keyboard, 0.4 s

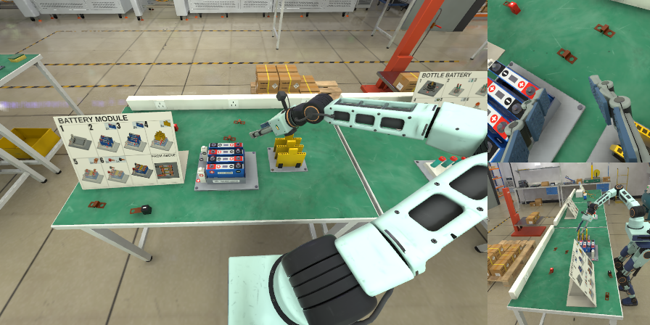R 65 515 577, -51 71 48, 68 0 73, 60. Base. Camera 1488, 0 78 62, 100 0 0

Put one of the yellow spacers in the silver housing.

> d47 w8 i1 e15 j1
